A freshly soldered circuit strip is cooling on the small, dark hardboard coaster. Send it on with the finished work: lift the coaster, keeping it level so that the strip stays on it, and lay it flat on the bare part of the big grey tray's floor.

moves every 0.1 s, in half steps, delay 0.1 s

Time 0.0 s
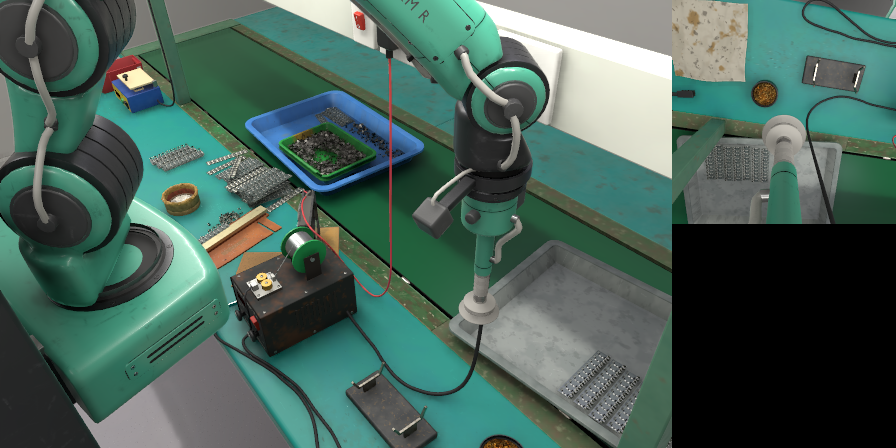C538 R529624362499600500426499567040e469503362

hold
R496500504
R488502512500502498500
R477506528500506498500
R461510547500510498500
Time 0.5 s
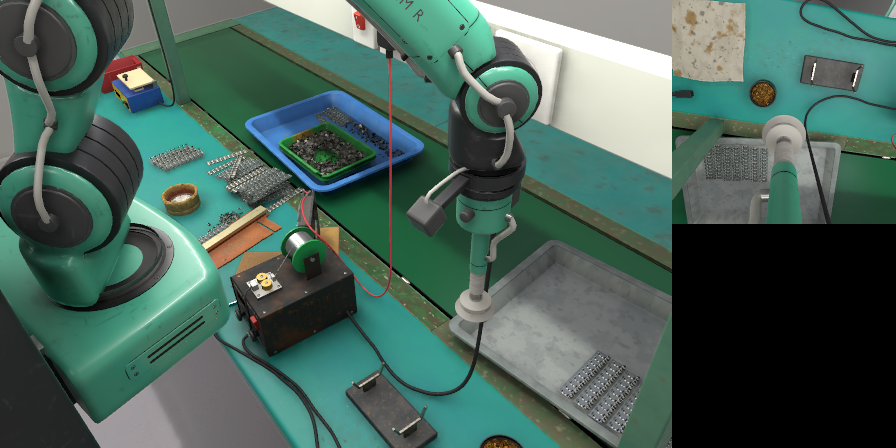C538 R526625365500600500427500569040e467502363

R449514565500514500500
R438518577500516500500
R434520583502518500500
R432518585502518500500
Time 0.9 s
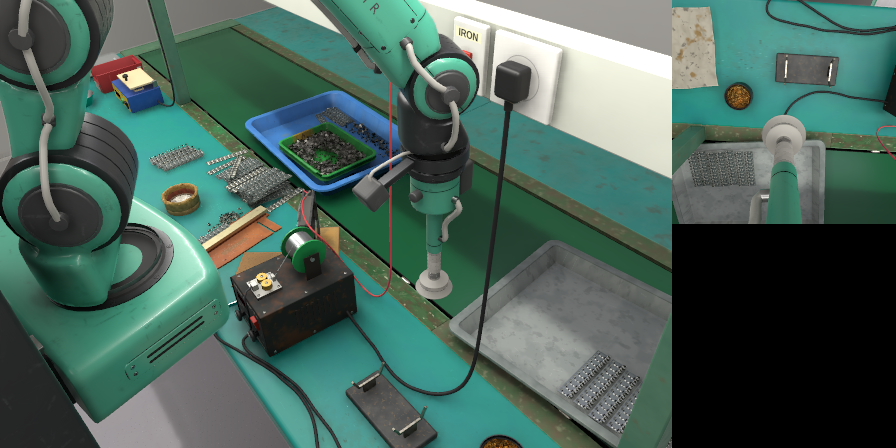C538 R514629380501600499435501576040e462500369

R432518583502518502500
R432518583502518502500
R432520583502518502500
R432520583502518502500
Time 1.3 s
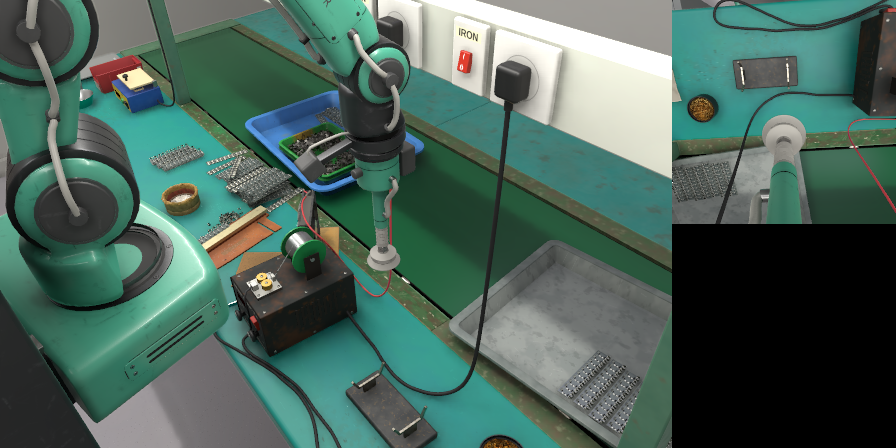C538 R500633398500600499446501584040e457500376

R432520583504518500500
R432520583504518500500
R432520583502518502500
R434520585502518502500
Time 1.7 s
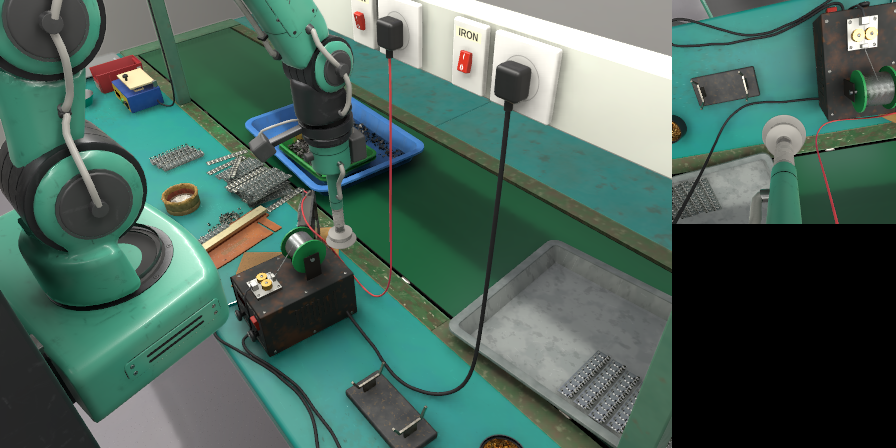C538 R485637416501600499457502590040e454501385

R434520583502518502500
R432520583504518502500
R434522583504518502500
R434522583502518502500
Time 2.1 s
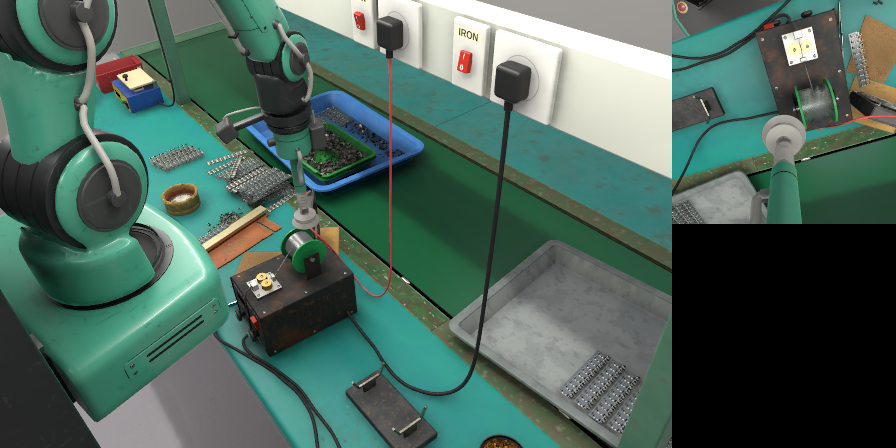C538 R471641434501600499469501595040e450505396

R434524581502518502500
R432526581502518502500
R434528581502518502500
R434530581504518502500
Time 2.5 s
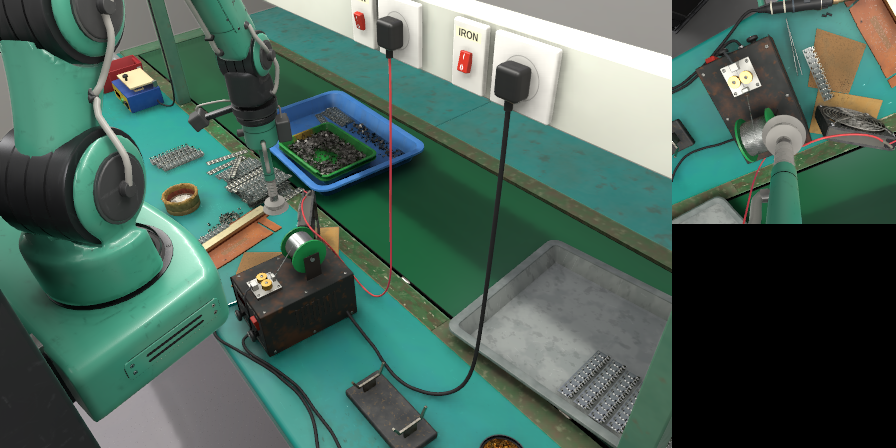C538 R459646449501600498480502598040e446510406

R436532579504518502500
R436534577502518502500
R439532571502518502500
R447530563502514502500
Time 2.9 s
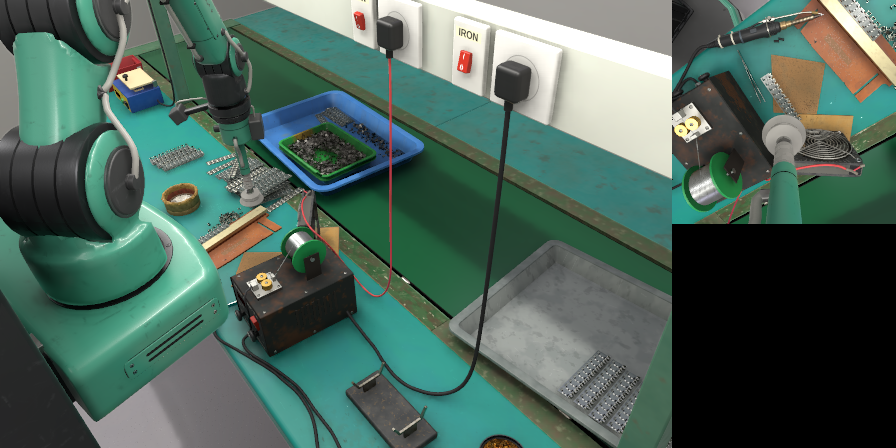C538 R444655468501600499494501600040e438522420

R461522547502510502500
R475514529502508500500
R486506514
hold
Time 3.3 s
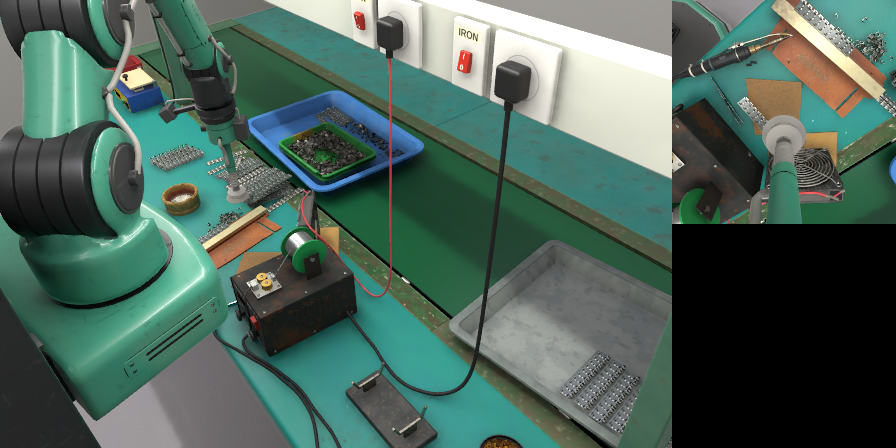C538 R438658475501600499500501600040e435527425

hold
hold
hold
hold
R502496496
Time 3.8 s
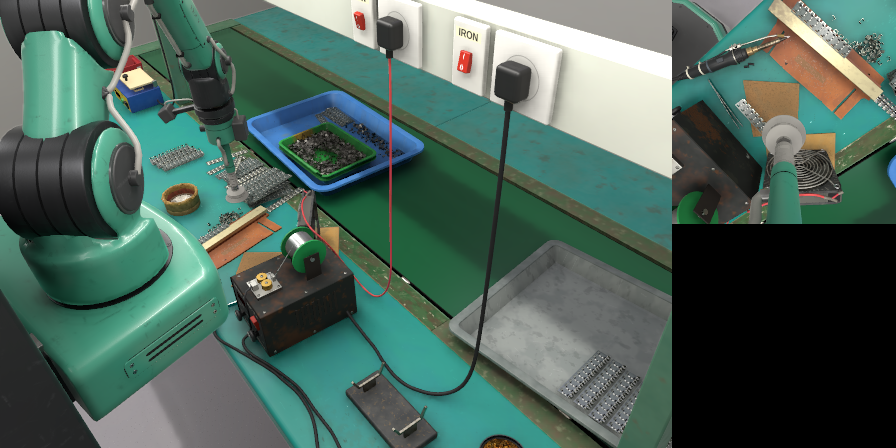C538 R437659476500600500500500600040e434527425

hold
hold
hold
R500500496
R500508496e500510502
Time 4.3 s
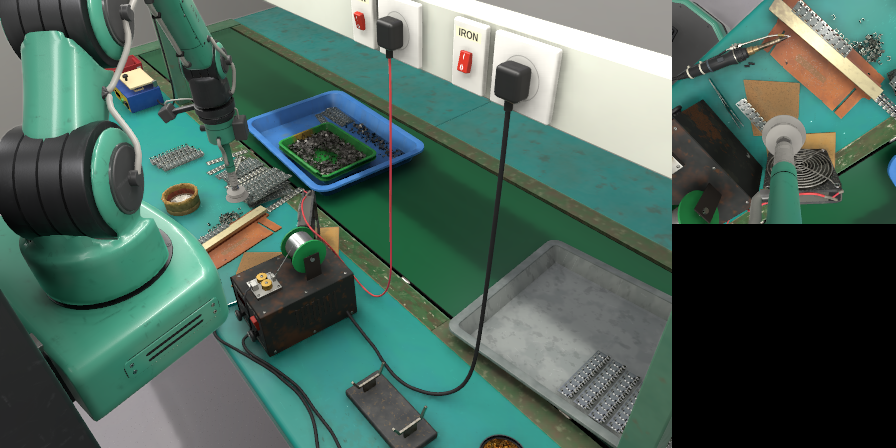C538 R438658476500600500500500600040e434527425

R500522498e500524502
R502536498e500536504
R502542498e500542506
R500540498e500540506
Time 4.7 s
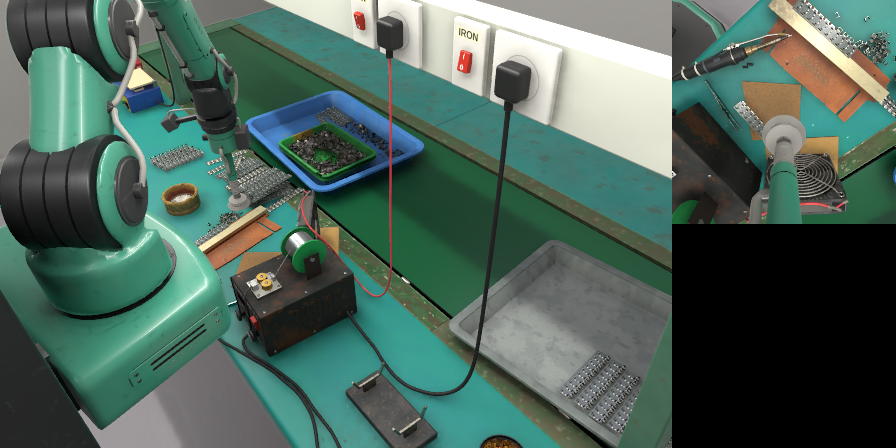C538 R438664475500600500500500600040e434531425

R500532498e500534502
R500528498e500530500
R500526496e500530500
R500528496e500530500
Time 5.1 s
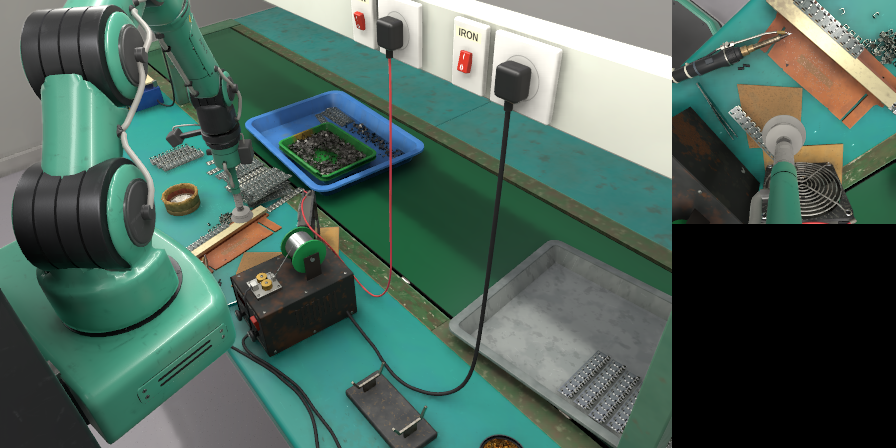C538 R438672475500600500500500600040e434539426

R500526498e500530500
R500528498e500532500
R500530498e500534500
R500532498e500536500
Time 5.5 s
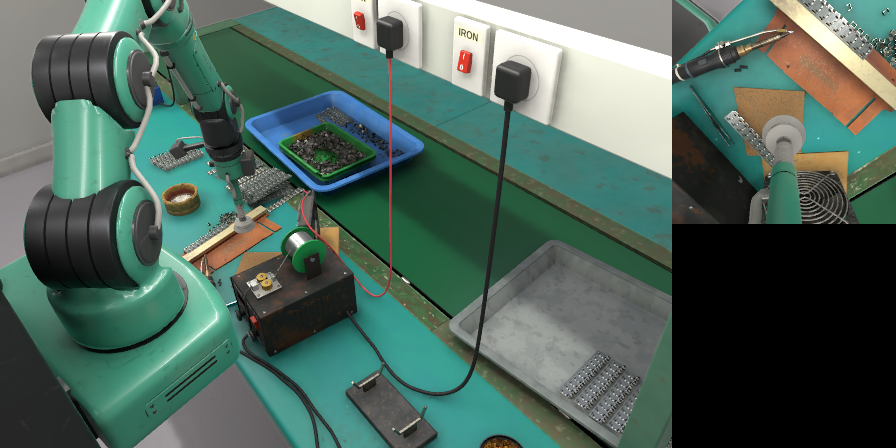C538 R438679475500600500500500600040e434547426

R502532498e500536500
R502532498e500536500
R500524498e500530498
R500512498e498518496
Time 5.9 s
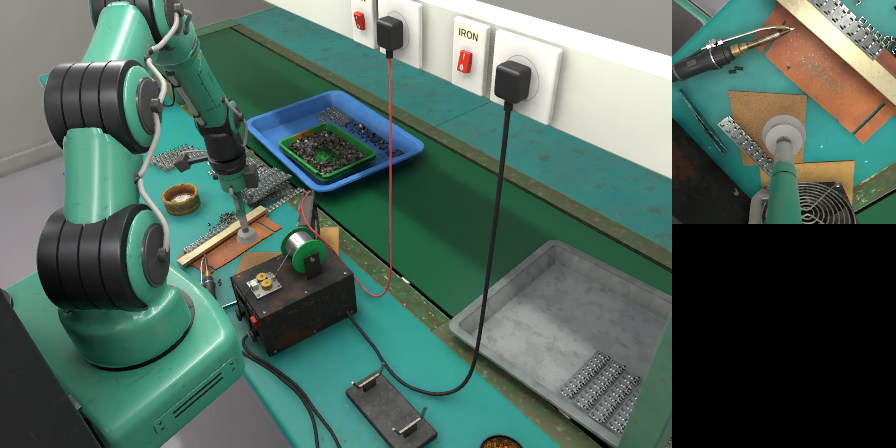C538 R438685475500600500500500600040e434552426

Re500508496
hold
hold
hold
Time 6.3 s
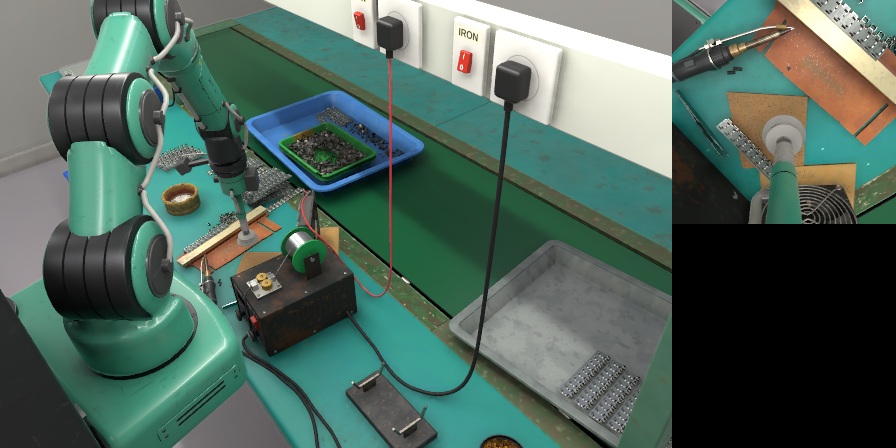C538 R438686475500600500500500600040e434554425

R500506498
R502516498
R502532498
R502544498
R502548498
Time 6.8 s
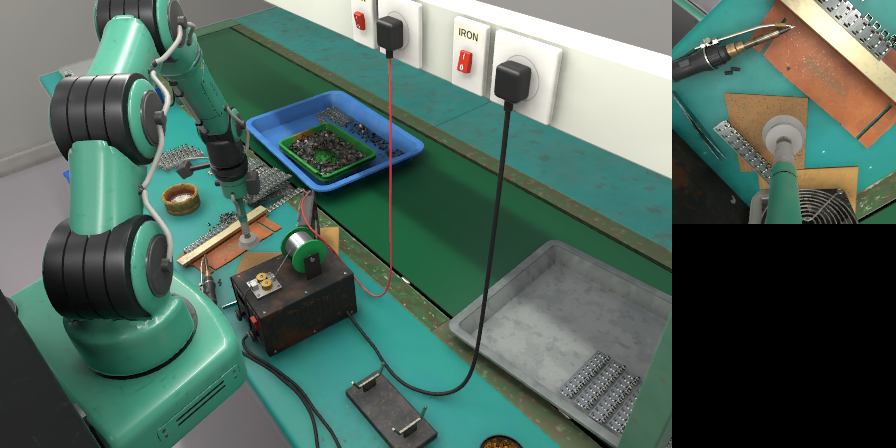C538 R438690475500600499500501600040e435559427

R502542498
R502532498
R500520500
R500514498
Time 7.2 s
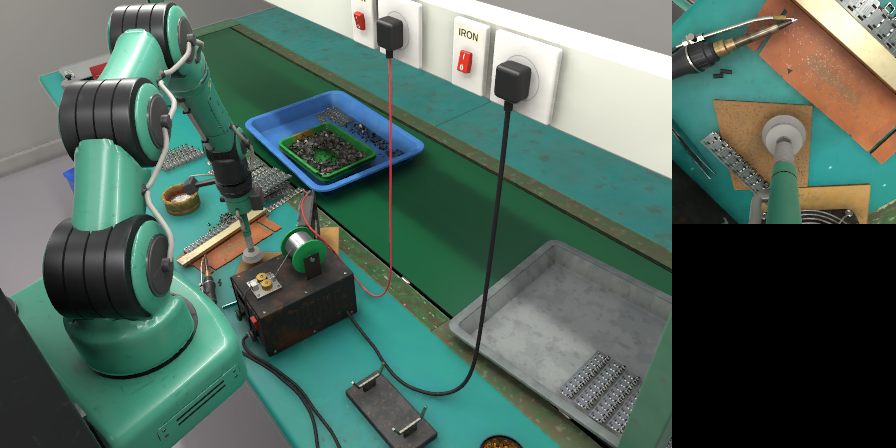C538 R438699476500600499500501600040e435564430

R500512498502500500460
R500510498
hold
R500500498
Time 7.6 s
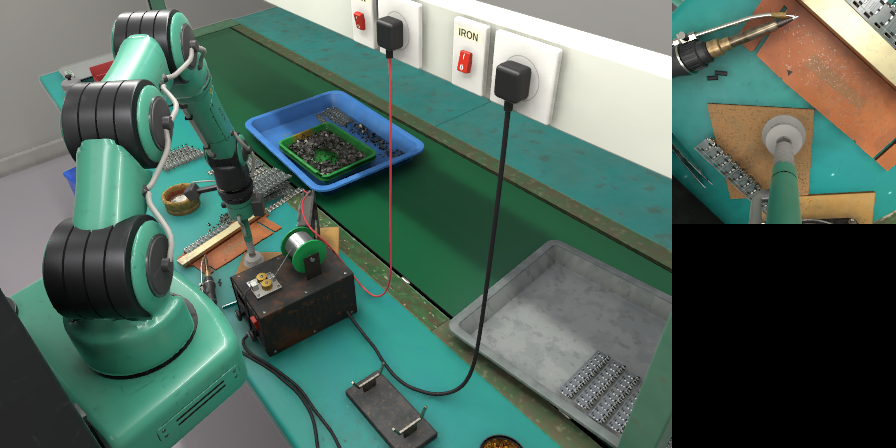C538 R438701475500600500500500600040e435566431

hold
hold
hold
hold
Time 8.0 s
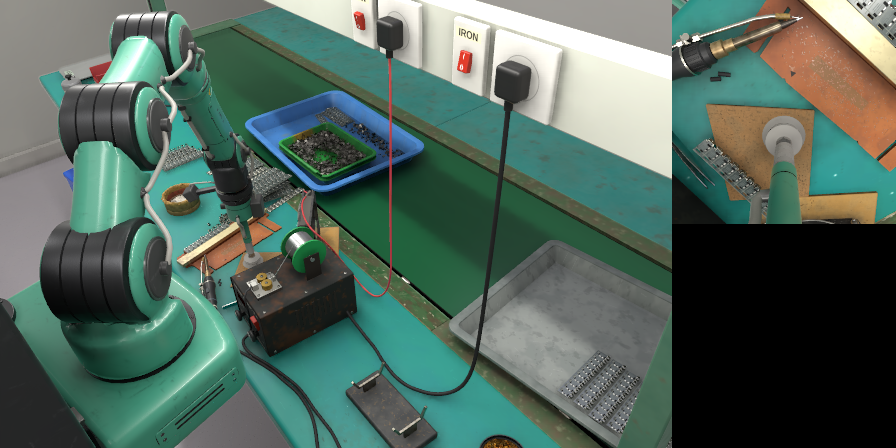C538 R438701475501600500500500600000e435566431

hold
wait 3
R502502502
R502502504
hold
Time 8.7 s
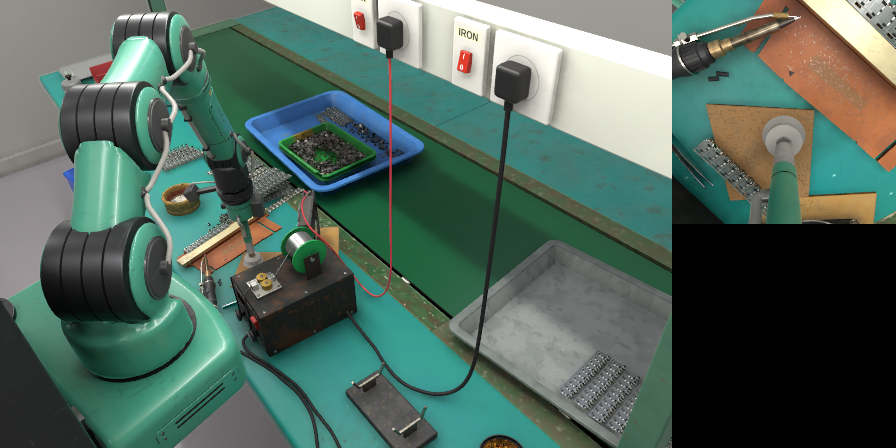C538 R438701475500600500500500600000e435566431

hold
hold
R502494500
R500484500
R500468500
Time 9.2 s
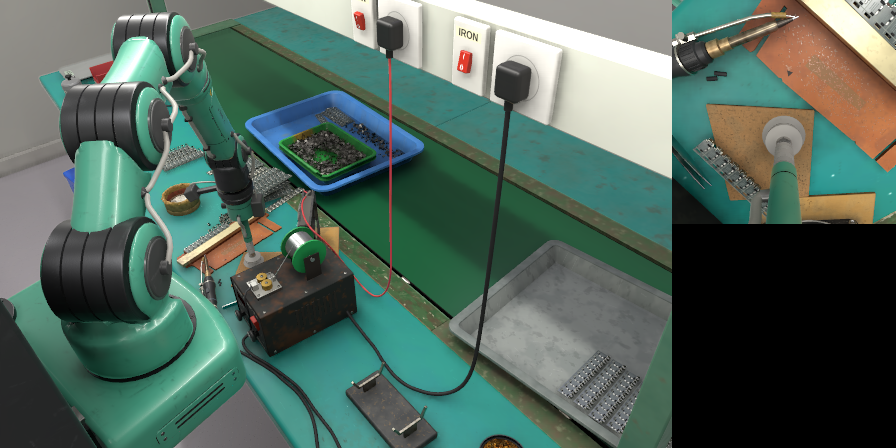C538 R438701475500600500500500600000e435565431

R496452500
R492434498
R486420494
R484414492498500502500
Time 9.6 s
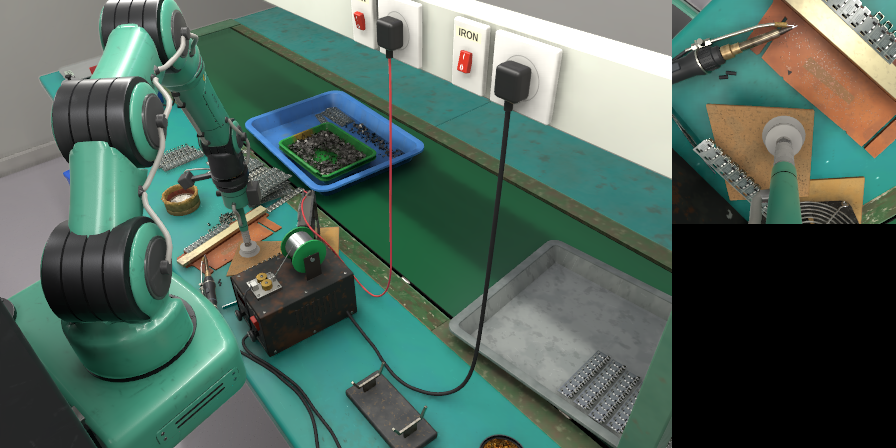C538 R437691475501600501500499600000e434559427

R482418492
R484428494
R488442496
R492462496
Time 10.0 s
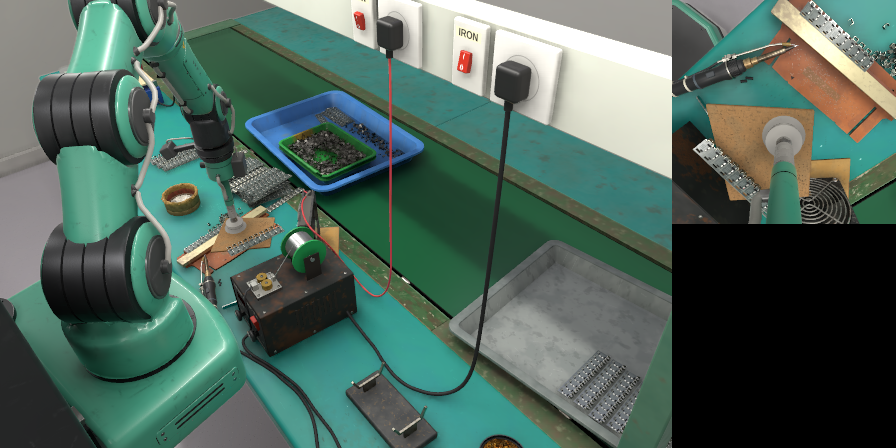C538 R433673474500600501500499600000e432545418

R496478500
R498492500
hold
hold
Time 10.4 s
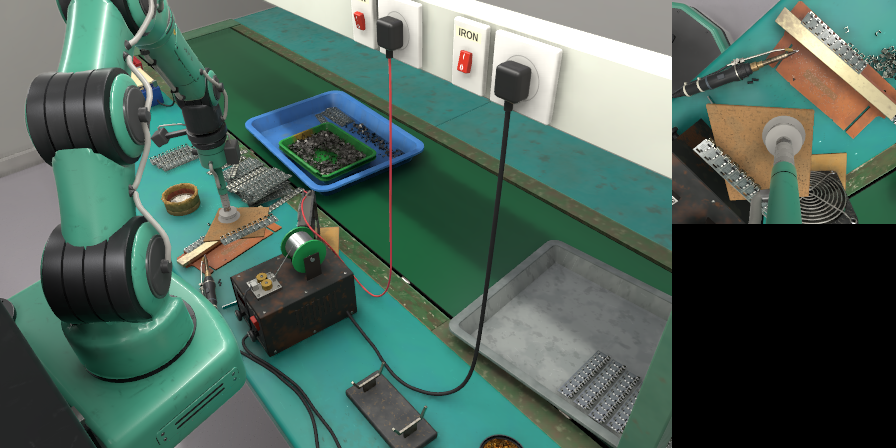C538 R432668473500600500500500600000e431544417

R502500502
hold
R502494496
R500486490
R500472480500498500500
R499460468500496500500
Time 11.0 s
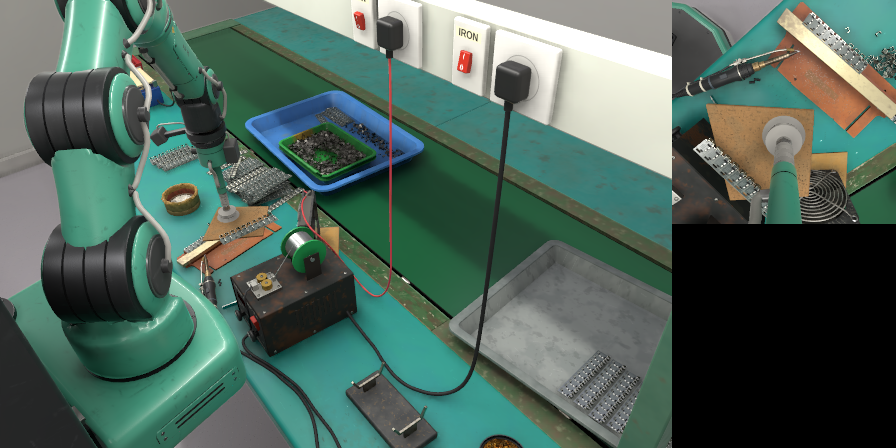C538 R432667472500600500500500600000e431542415

R501444454498494500500
R505434444498492500500
R519434438498492500500
R535440431498490500500
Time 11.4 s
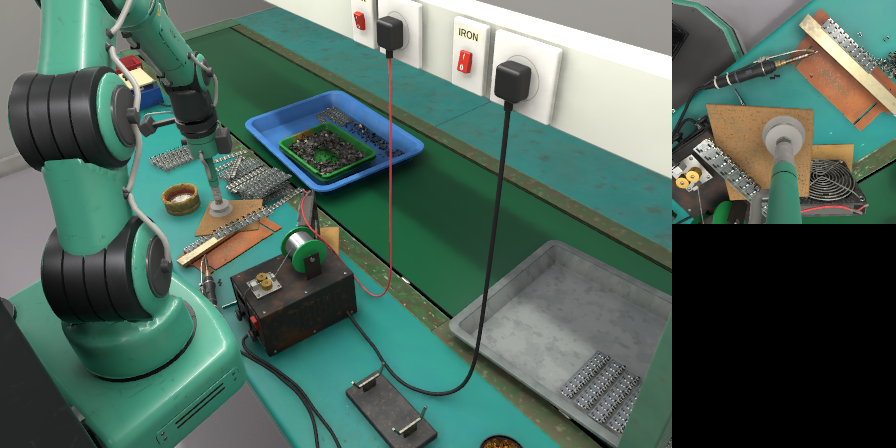C538 R432654462500600501495499600000e432531400

R551452431498488498500
R563462431498488498500
R573476434498488500500
R579488438498488500500
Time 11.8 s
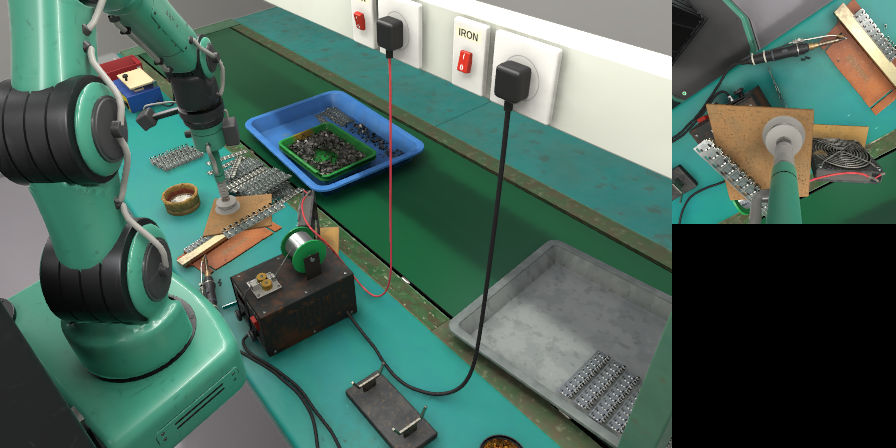C538 R443644447500600501487499599000e435524384

R585496442498488498500
R587500444498488496500
R587504444498486498500
R587510446498486498500
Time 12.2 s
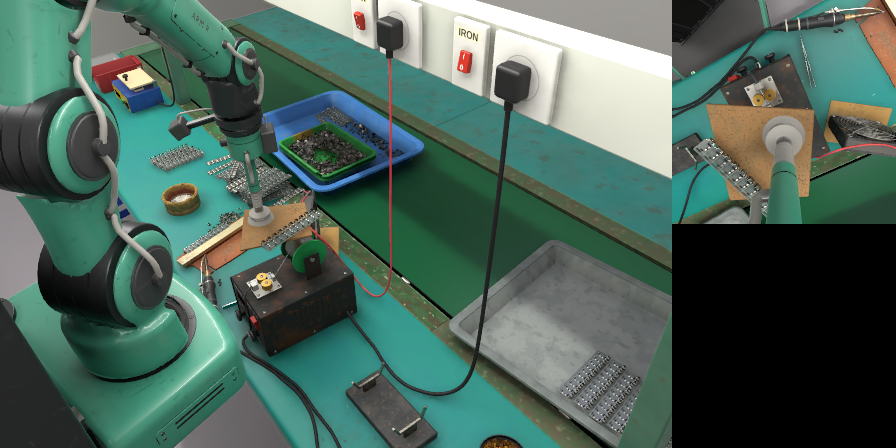C538 R460643434499600501478499598000e438523378

R591514450498486498500
R591520452498488498500
R591526458498488498500
R591534464498486496500
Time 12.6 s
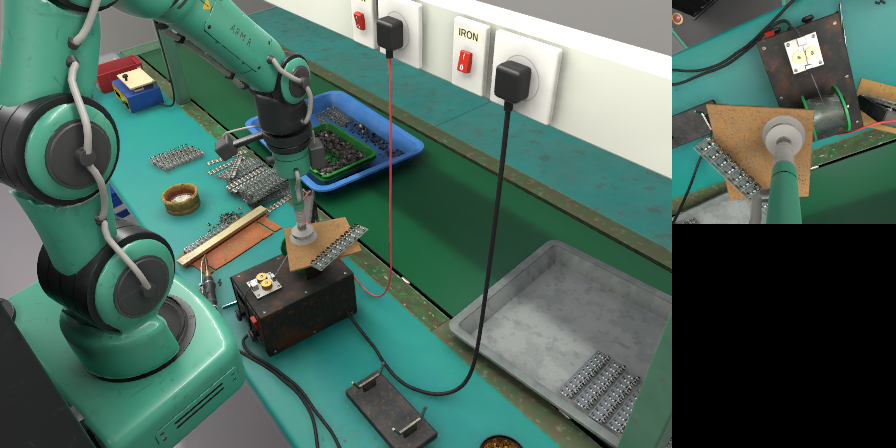C538 R476646425499600500470500595000e442524377

R593540470500486496500
R593546474500486498500
R592548480500486498500
R590552486500486498500
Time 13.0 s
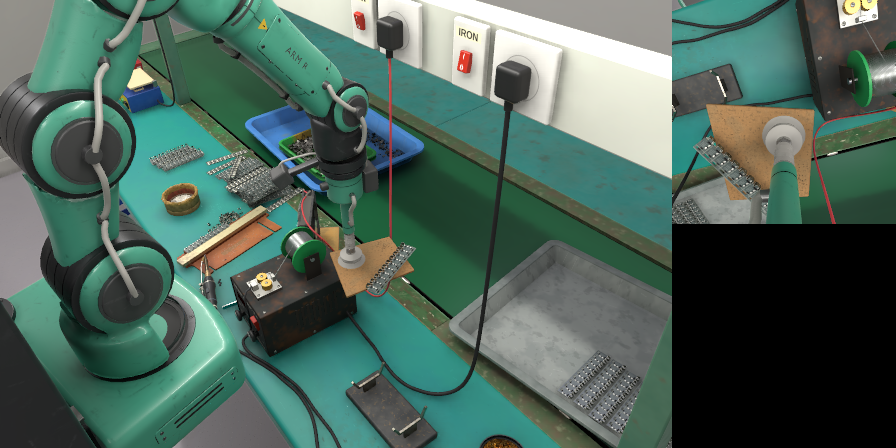C538 R494654418499600500461500592000e454528382

R590552492500486498500
R588554494500486498500
R590554498500486498500
R590556500500488498500
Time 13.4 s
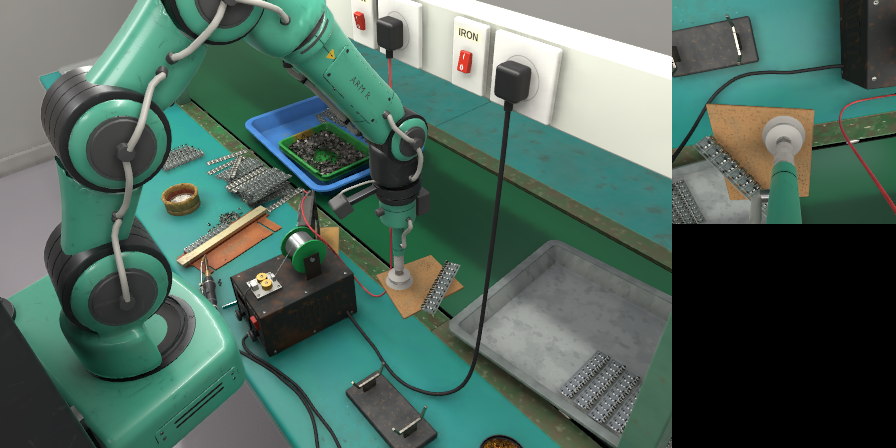C538 R512665415499600500452500588000e469537387

R590554502500488498500
R590552504500486498500
R592550510500486498500
R592550512500486498500
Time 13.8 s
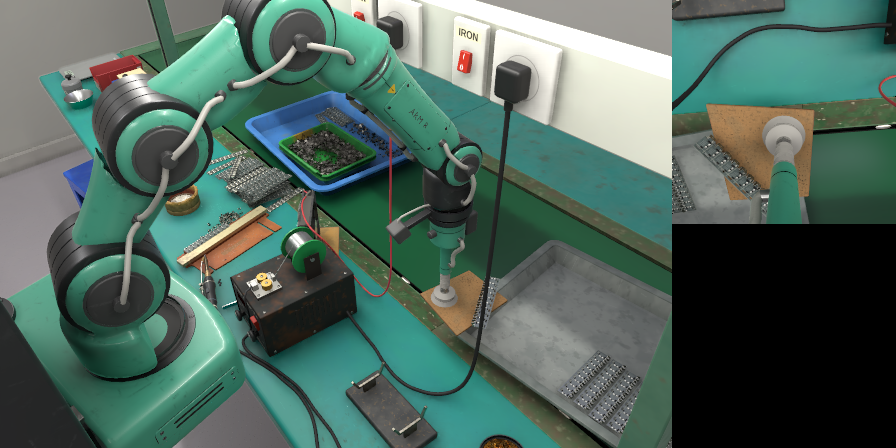C538 R531676416499600500443500582000e483550390

R592546516500486498500
R590542518500486498500
R587534524500488498500
R581528528502488498500
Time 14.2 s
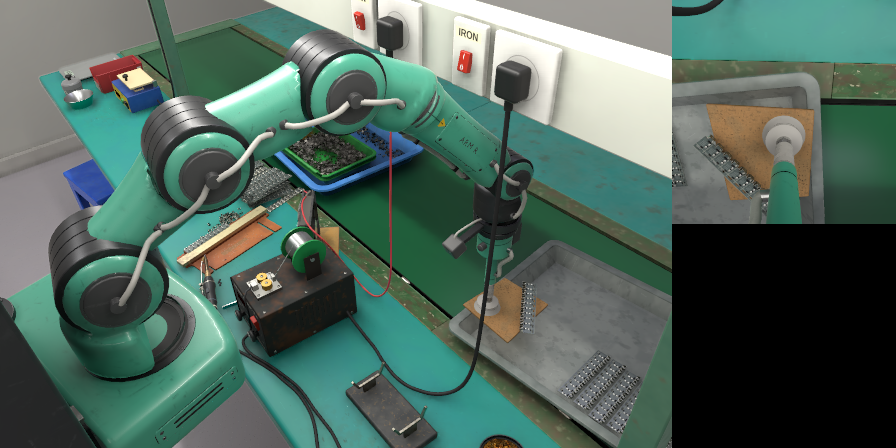C538 R549686418499600499435500576000e495567393

R573520530502490496500
R565514529502490494500
R559510529504492490500
R553508527506492488500
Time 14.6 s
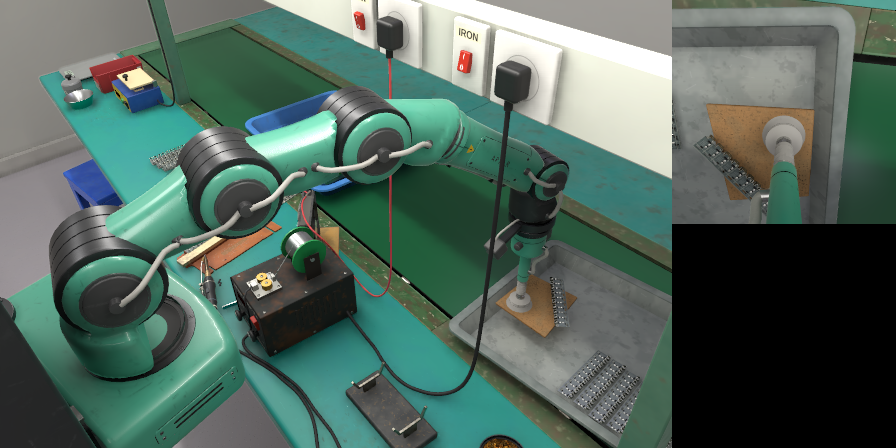C538 R564691424501600500429501571000e500584395

R547508527506494488500
R543506525506494490500
R534508519504496492500
R526504513504498492500
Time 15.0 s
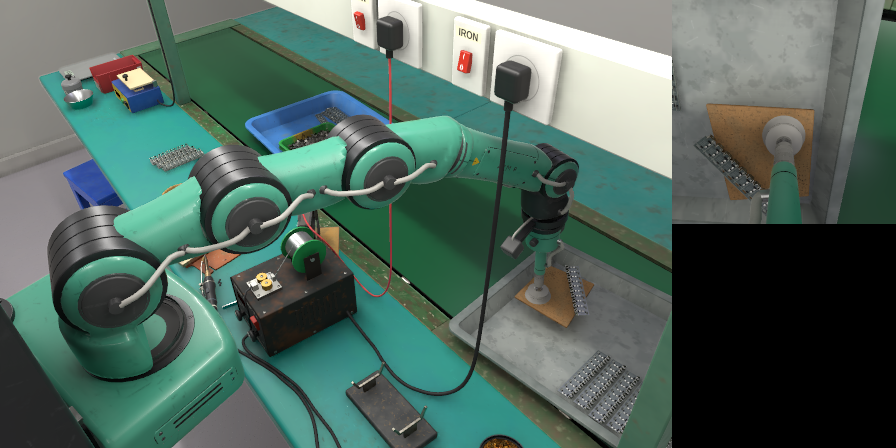C538 R573692429508600503426504567000e502594396

R516504508
hold
hold
hold
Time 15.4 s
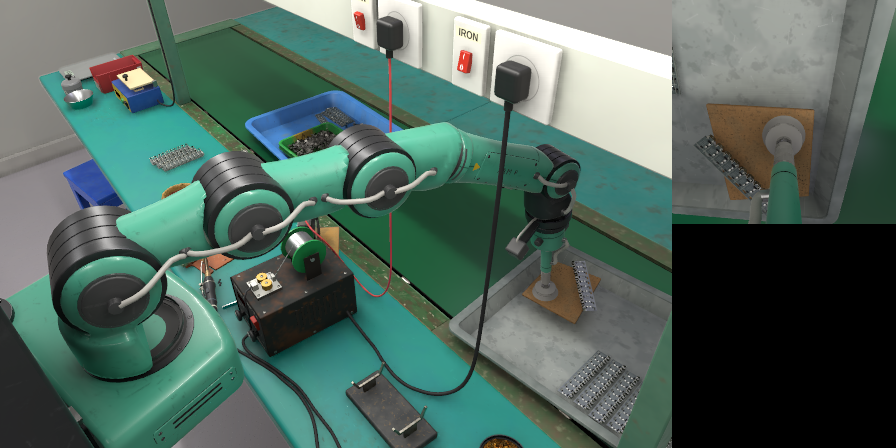C538 R576693431512599505426505567000e502596396

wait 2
R506502502
R506504502
R506504502
hold
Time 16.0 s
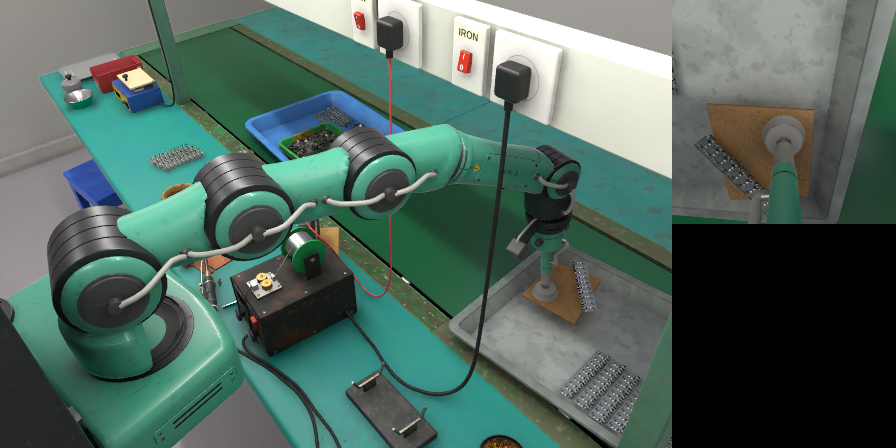C538 R576693431511599505426505567000e502597396

hold
hold
R506508502
R506516500
R504524500
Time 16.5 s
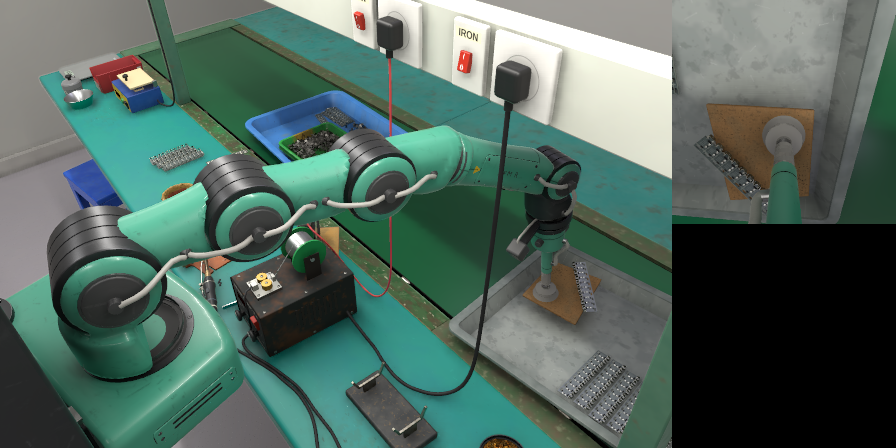C538 R576694431512599505426505567000e502598396

R504524502
R504522502
R506520502
R506518502
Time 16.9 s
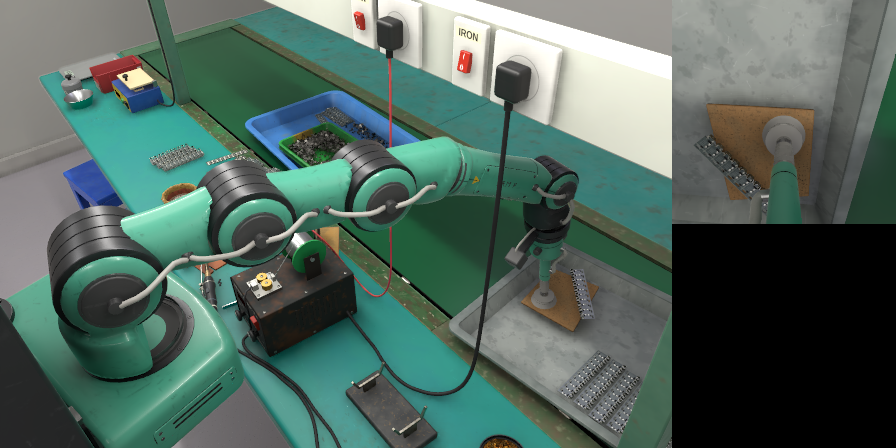C538 R576698431512599505426505567000e502602396

R506516502
R506510502
hold
hold
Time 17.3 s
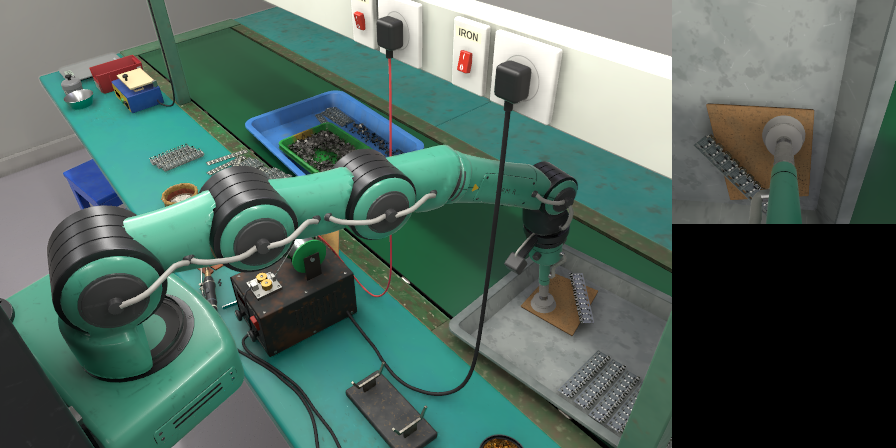C538 R576700431512599505426505567000e502604396

hold
R506506502500500500530
hold
hold
hold
